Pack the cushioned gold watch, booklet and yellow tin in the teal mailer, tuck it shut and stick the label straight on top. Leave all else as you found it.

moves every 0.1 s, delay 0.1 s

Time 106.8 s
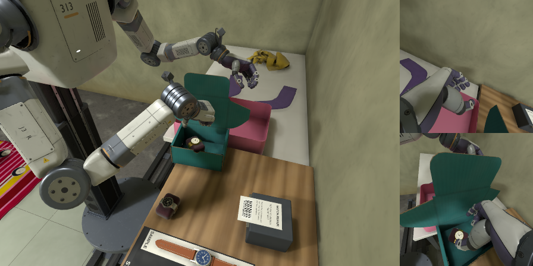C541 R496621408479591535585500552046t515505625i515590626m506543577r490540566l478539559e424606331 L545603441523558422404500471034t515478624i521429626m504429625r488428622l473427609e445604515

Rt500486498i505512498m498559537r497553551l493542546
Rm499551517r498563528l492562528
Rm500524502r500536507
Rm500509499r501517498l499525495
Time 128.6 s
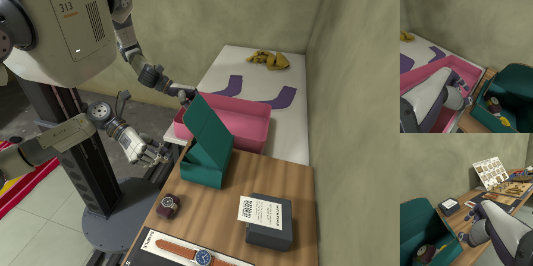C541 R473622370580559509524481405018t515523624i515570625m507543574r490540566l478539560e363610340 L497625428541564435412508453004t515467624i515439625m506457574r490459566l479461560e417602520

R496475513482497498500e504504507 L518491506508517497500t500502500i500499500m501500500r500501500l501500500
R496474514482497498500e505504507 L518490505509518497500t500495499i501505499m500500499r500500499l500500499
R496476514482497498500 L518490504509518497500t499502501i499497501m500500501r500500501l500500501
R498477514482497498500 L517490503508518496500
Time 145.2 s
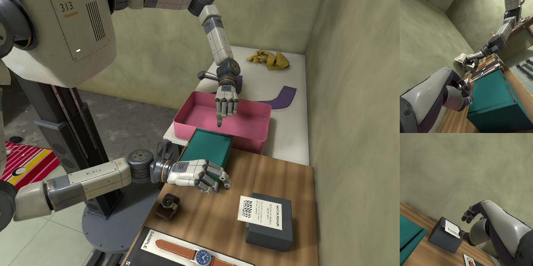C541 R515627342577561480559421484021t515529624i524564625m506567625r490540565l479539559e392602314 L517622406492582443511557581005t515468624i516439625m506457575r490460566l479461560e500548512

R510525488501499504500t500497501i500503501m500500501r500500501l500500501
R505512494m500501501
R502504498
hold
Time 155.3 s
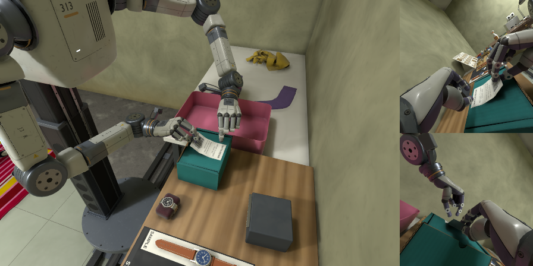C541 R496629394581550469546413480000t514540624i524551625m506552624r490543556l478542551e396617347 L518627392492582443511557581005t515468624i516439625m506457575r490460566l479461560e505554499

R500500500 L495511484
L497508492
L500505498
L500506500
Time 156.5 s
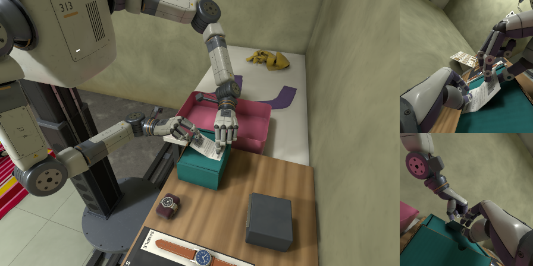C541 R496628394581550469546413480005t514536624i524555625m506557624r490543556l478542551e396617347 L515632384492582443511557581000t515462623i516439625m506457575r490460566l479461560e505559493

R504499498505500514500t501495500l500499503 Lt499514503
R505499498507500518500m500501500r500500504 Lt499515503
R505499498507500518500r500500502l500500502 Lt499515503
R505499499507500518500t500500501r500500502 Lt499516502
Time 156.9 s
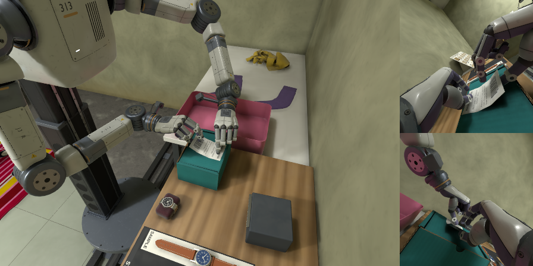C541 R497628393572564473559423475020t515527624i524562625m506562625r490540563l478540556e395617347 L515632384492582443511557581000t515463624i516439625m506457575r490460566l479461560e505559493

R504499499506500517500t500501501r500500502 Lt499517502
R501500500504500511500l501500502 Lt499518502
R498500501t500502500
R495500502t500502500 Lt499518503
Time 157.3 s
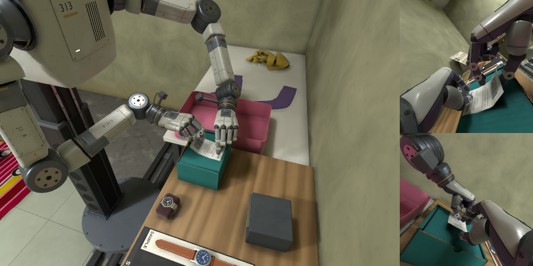C541 R498629393556580479574440469020t515527625i524562625m506562625r490541566l478539558e395618351 L515632384492582443511557581002t515465623i516439625m506457575r490460566l479461560e505559493

R493500503t500502500 Lt498518503
R490499504 Lt498519503
R487498505e494500498 Lt497519503
R486496506 Lt495519503
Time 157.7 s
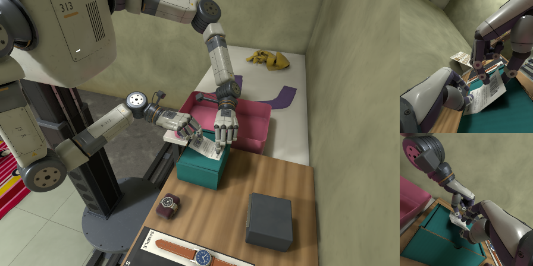C541 R496629393555581479574441469015t516532624i524562625m506562625r490541566l479539560e393618351 L515632384492582443511557581003t518466623i516439625m506457575r490460566l479461560e505559493

R487495505 Lt492519503
R494498502t500501500 Lt491519503
Lt490519503
Lt490519502
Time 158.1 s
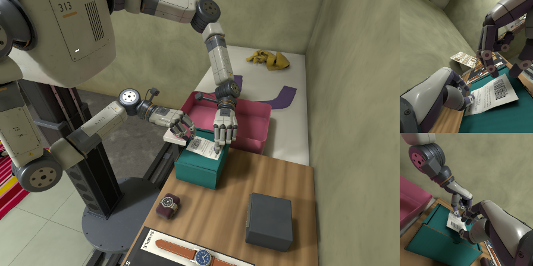C541 R490627395555580479574441469017t515530625i524562625m506562625r490541566l479539560e391618351 L515631384492582443511557581004t519467624i516439625m506457575r490460566l479461560e505559493

Lt489519502
Lt489519501
Lt488519501
R503501499 Lt488520501
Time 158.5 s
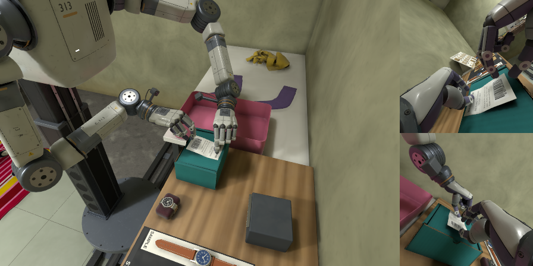C541 R490627395555580479574441469016t515532625i524562625m506562625r490541566l479539560e391618351 L514631384492582443511557581004t518467625i516439625m506457575r490460566l479461560e505559493

R504501499 Lt487520501
Lt487520501
Lt487520501
hold
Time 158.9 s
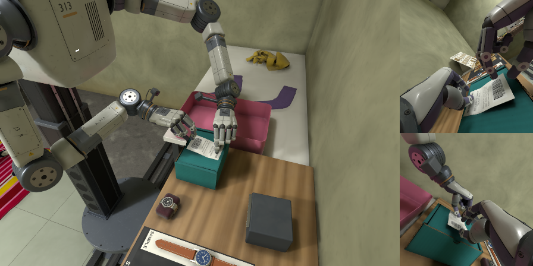C541 R491627395555580479574441469015t515532625i524562625m506562625r490541566l479539560e391618351 L514631384491582443511557581004t516467624i516439625m506457575r490460566l479461560e505559493

Lt488520501
hold
hold
hold
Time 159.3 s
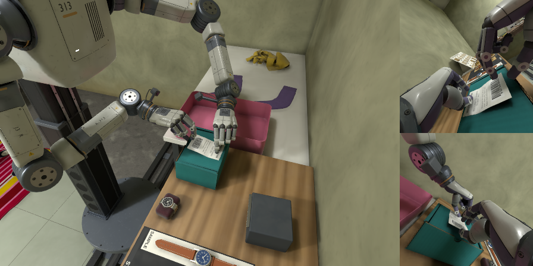C541 R491627395555580479574441469015t515532625i524562625m506562625r490541566l479539560e391618351 L514631384492582443511557581003t514466624i516439625m506457575r490460566l479461560e505559493

Lt490521501
R501501498t500494500i500506500m500506500 Lt491521501
R499499492t500482500i500518500m500518500 Lt492521501
R496497485t500474500i500523501m500522501 L503508501t493521501
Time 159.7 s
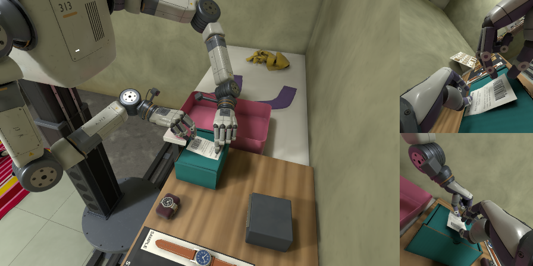C541 R491627395555580479574441469016t515531625i524562625m506562625r490541566l479539560e391618351 L514631384492582443511557581004t513467624i516439625m506457575r490460566l479461560e505559493

R492494475i500520500m500520500 L502504502
R488491467 L500499504501499499500t494520502
R486489460e482489462 L496495505
R484487457e481485458 L490493506500499500500t499515502
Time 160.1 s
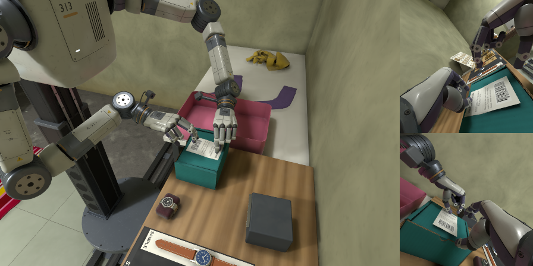C541 R487624386555581479574441469067t515506625i524588626m507588626r490541566l479539560e386616343 L514631384492582443511557581009t510472624i516439625m506457575r490460566l479461560e505558494

R482486456e479481457 L483496508t502509501
R482487457e478477458 L478500509t504503501
R485489463500500500500 L481506507t505497500
R489491470 L488510504t505494500
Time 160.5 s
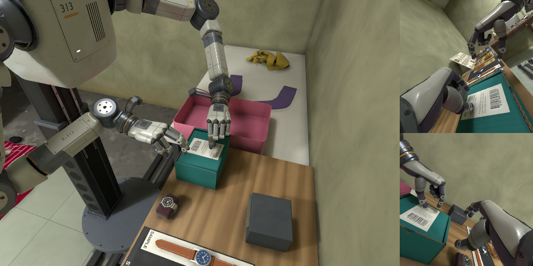C541 R481620370555581479575441469069t515504625i524589625m507589625r490541566l479539560e378608325 L510629387493582444510557582020t508483626i516439625m506457575r490460566l479461560e503558500

R493495480 L494513502t506493500
R496497488 L498512501t506495500
R498499494 L499510500t506498500
Lt505501501
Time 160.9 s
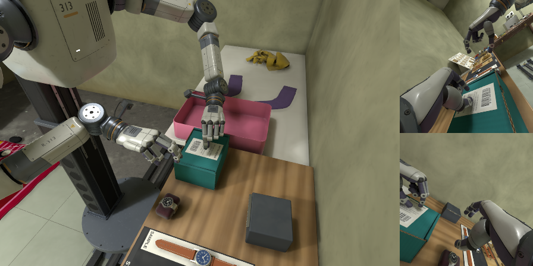C541 R476616359555581479575441469069t515504625i524589625m507589625r490541566l479539560e373602316 L505631389493582443510557582005t513469624i516439625m506457575r490460566l479461560e502561502

L499505498
hold
L499499499t502507502
L498495500t502508502
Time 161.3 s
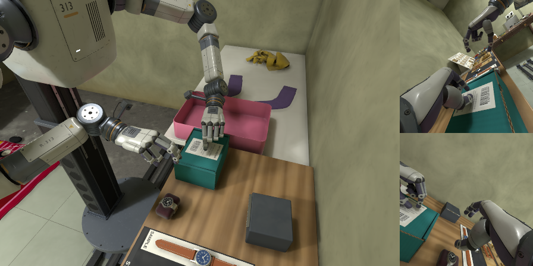C541 R476616358555581479575441469069t515504625i524589625m507589625r490541566l479539560e373601316 L505632388493582443510557582001t516464624i516439625m506457575r490460566l479461560e502562501

L492492503
L484492506t500505501
L480498507t498499499
L482505506t498497499
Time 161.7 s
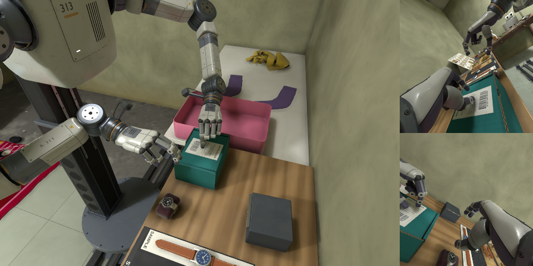C541 R476616358555581479575441469069t515504625i524589625m507589625r490541566l479539560e373601316 L502630389493582444510557582008t518471626i516439625m506457575r490460566l479461560e501561504

L490510504t498496499
L496511501
hold
hold
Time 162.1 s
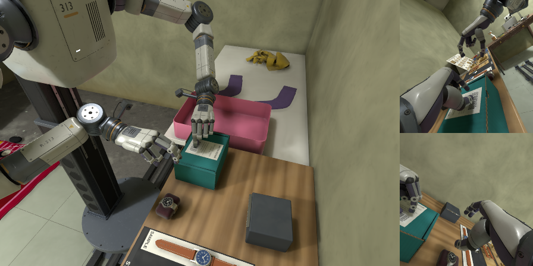C541 R476616358555581479574441469069t515504625i524589625m507589625r490541566l479539560e373601316 L497632391493582443510557581002t516465624i516439625m506457575r490460566l479461560e498564507

L500503499t499505501
L500502499t499506501
L500497499
L501490500t499514502i499493500
L504481504t499527501i499482500
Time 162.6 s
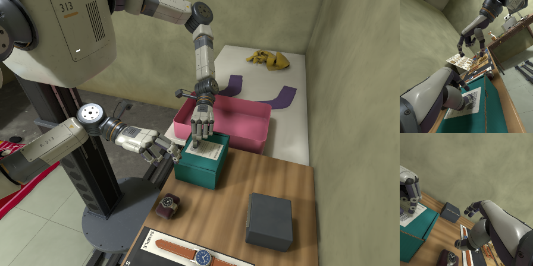C541 R476616358555581479574441469069t515504625i524589625m507589625r490541566l479539560e373601316 L497632391493582443510557582003t515466624i516439625m506457575r490460566l479461560e498564507

L508475509t500523500i499478500
L516471519t501514499
L522469528i500492500
L526468533t501500500
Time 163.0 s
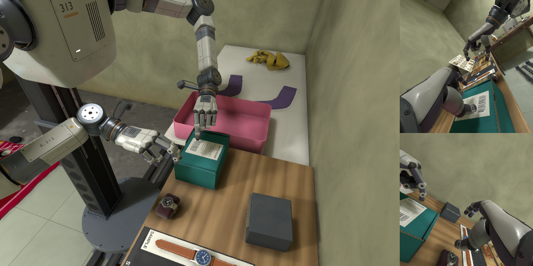C541 R476616358555581479574441469069t515504625i524589625m507589625r490541566l479539560e373601316 L500623395493582443510557582038t515491625i515418625m506457575r490460566l479461560e499555511

L526468534
L526468533t500499500
L524469532
L518476527
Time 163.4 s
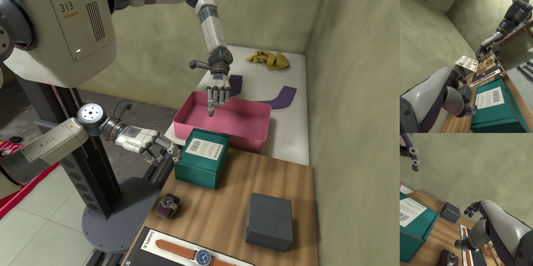C541 R476616358555581479574441469069t515504625i524589625m507589625r490541566l479539560e373601316 L511609409493582443510557581040t515491624i515416626m506457575r490460566l479461560e497540519

L510485520
L505493510
hold
hold
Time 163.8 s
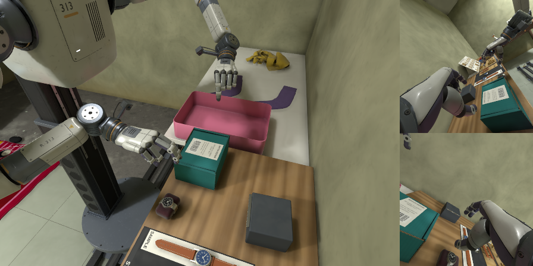C541 R476616358555581479574441469069t515504625i524589625m507589625r490541566l479539560e373601316 L516602417493582443510557581039t515490624i515416626m506457575r490460566l479461560e493533525

hold
hold
hold
R499500501
R498499501
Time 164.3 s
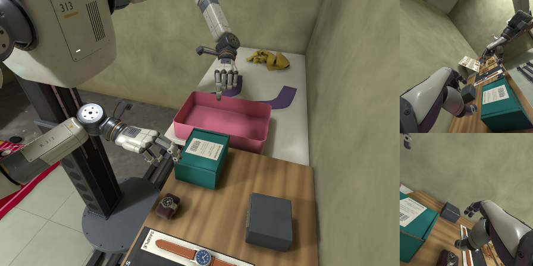C541 R476616358555581479574441469069t515504625i524589625m507589625r490541566l479539560e373601316 L516602418493582443510557582039t515490624i515416626m506457575r490460566l479461560e493533524

hold
hold
hold
hold
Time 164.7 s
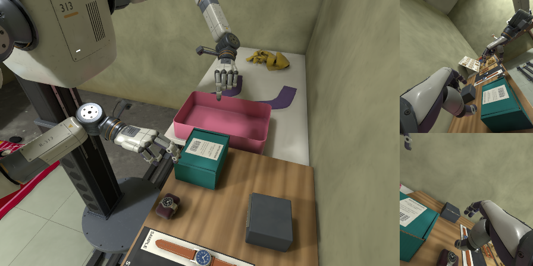C541 R476616358555581479574441469069t515504625i524589625m507589625r490541566l479539560e372601316 L516602417493582443510557582039t515490624i515416626m506457575r490460566l479461560e493533524

hold
hold
hold
hold
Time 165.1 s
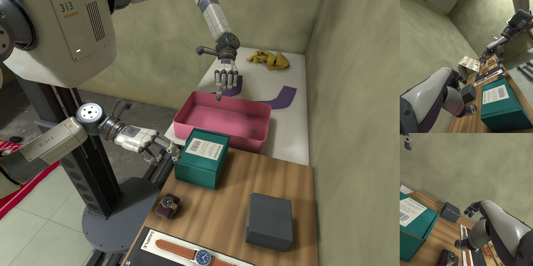C541 R476616358555581479575441469069t515504625i524589625m507589625r490541566l479539560e372601316 L516602417493582443510557582039t515490624i515416626m506457575r490460566l479461560e493533524

hold
hold
hold
hold
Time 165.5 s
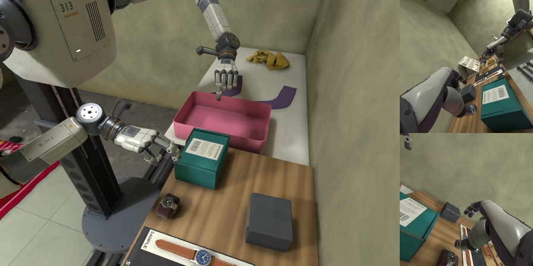C541 R476616358555581479575441469069t515504625i524589625m507589625r490541566l479539560e372601316 L516602417493582443510557582039t515490624i515416626m506457575r490460566l479461560e493533524

done
